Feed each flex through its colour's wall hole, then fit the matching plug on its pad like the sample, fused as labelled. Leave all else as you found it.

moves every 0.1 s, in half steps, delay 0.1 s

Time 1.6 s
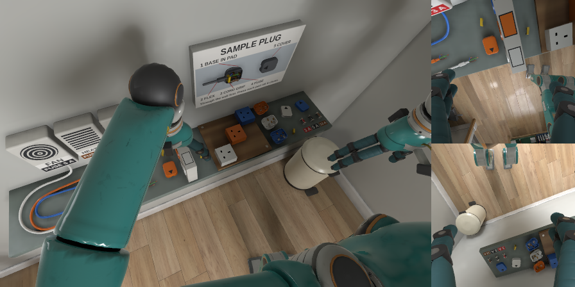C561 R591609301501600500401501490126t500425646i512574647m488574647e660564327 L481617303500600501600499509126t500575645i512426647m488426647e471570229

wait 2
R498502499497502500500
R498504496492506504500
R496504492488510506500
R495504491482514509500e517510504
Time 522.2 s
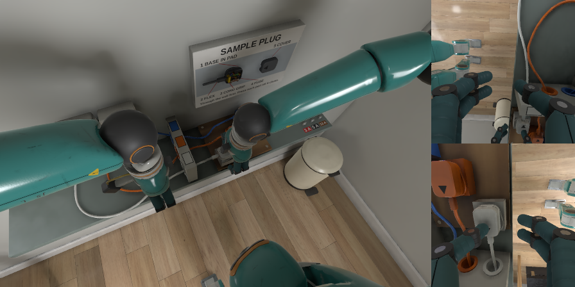C561 R516642315494599515542516411040t500471646i512528647m488528647e584547314 L474621285500600500458500591030t500524646i512477646m488477646e425535236

R501522498
R501528498
R502534497
R502538497
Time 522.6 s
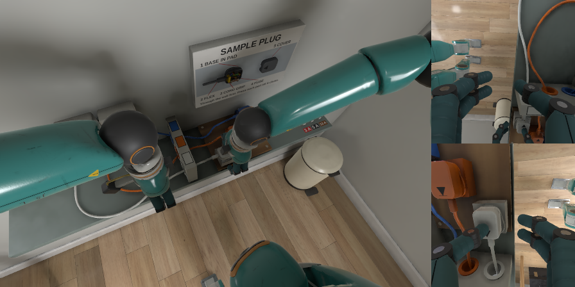C561 R516644316493598517541519411040t500471644i512528647m488528647e584548314 L474621285500600500458500591030t500524646i512477646m488477646e425535236

Rt500499502
Rt500499503
hold
Rt500499504
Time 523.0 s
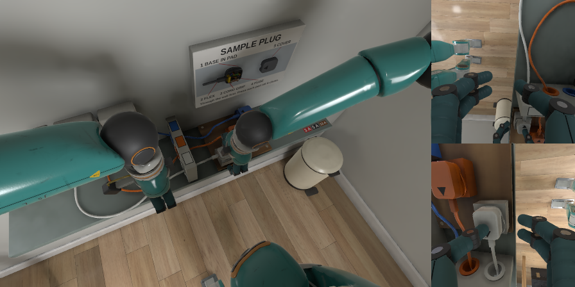C561 R516645316492598520540521411039t500472643i512528647m488528647e584548314 L474621285500600499458500591030t500524646i512477646m488477646e425535236

R502526497
R502510497t500498504
R503494500
R502478501
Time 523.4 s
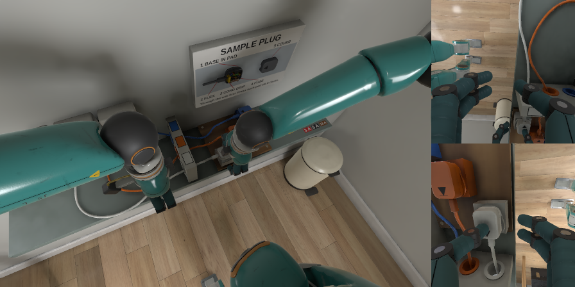C561 R516644316492598519541520411040t500471646i512528647m488528647e584548314 L474621285500600499458500591030t500524646i512477646m488477646e425535236

R510470503494508498500
R525472504496522499500t500501499
R536482506494534501500t500501498
R539486508494538501500e532484495
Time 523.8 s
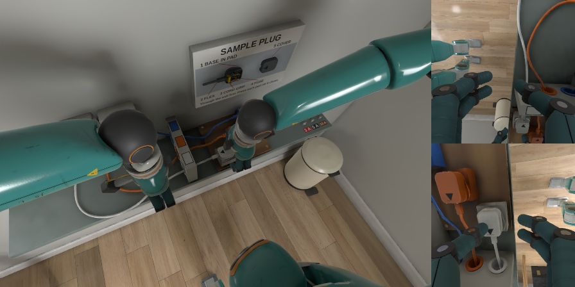C561 R519639316495599516534517408041t500470647i512528647m488528647e588545313 L474621285500600500458500591030t500524646i512477646m488477646e425535236

R541488509494538501500e533484493
R540488511494538501500e535488494
R539486508494538501500e535490494
R539488508494538501500e537492496
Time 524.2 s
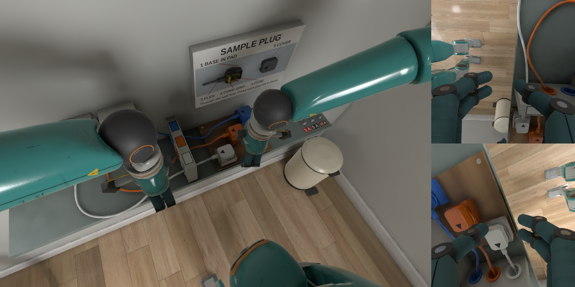C561 R529635318498599513503513401040t500471646i512528647m488528647e597542312 L474621285500600500458500591030t500524646i512477646m488477646e425535236

R541486509496538502500e539490493
R541488509496538502500e537492491
R539486508496538502500e536492490
R539488508494536501500e536494490
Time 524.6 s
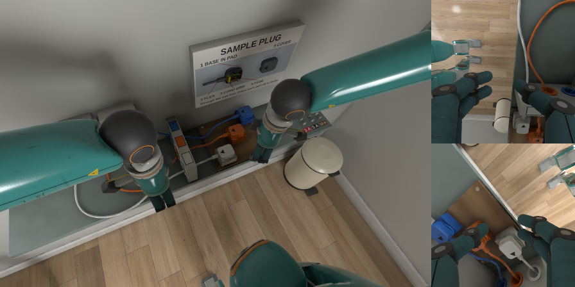C561 R537632320499599510478510403040t500471646i512528647m488528647e604540310 L474621285500600500458500591030t500524646i512477646m488477646e425535236

R540488511494538501500e536494490
R540486511494538501500
R541488509494538501500
R541484509496538502500
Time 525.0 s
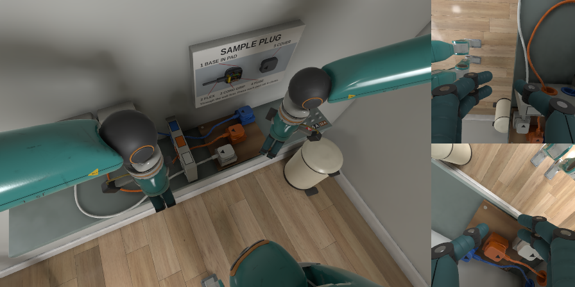C561 R545629322501600506451506413040t500471646i512528647m488528647e612539308 L474621285500600500458500591030t500524646i512477646m488477646e425535236

R539486508496538502500
R539486508496538502500
R541486509496536502500
R541486509494536501500
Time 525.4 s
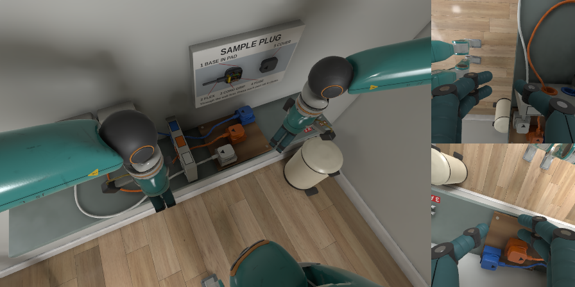C561 R554626324500600503429503430040t500471646i512528647m488528647e620538305 L474621285500600500458500591030t500524646i512477646m488477646e425535236

R541486509494538501500
R538486510496538502500
R531490506497528500500
R515496504498514499500
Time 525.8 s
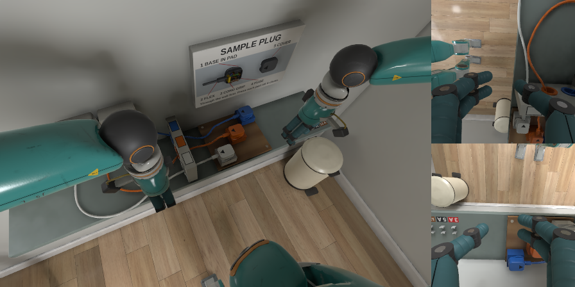C561 R563622326499600500411499455040t500471646i512528647m488528647e630538300 L474621285500600500458500591030t500524646i512477646m488477646e425535236

hold
hold
hold
hold
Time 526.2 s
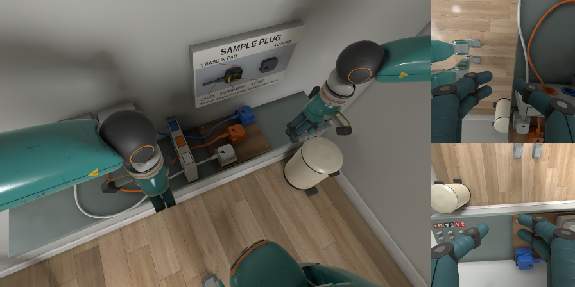C561 R564622326500600499409499459040t500471646i512528647m488528647e630538300 L474621285500600500458500591030t500524646i512477646m488477646e425535236

hold
hold
hold
hold
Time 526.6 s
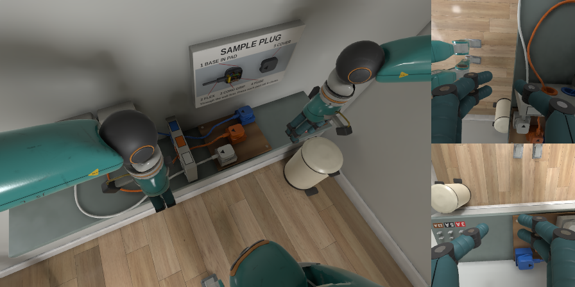C561 R564622326500600499409500458040t500471646i512528647m488528647e630538300 L474621285500600500458500591030t500524646i512477646m488477646e425535236

hold
hold
hold
hold
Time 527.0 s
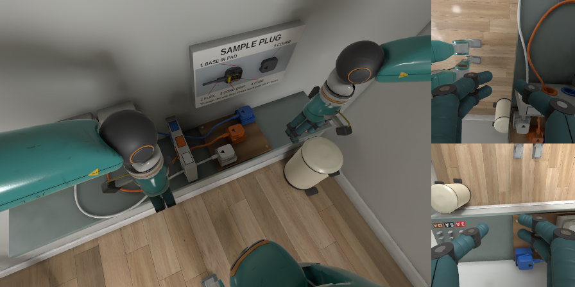C561 R564622326500600499409500458040t500471646i512528647m488528647e630538300 L474621285500600500458500591030t500524646i512477646m488477646e425535236

done
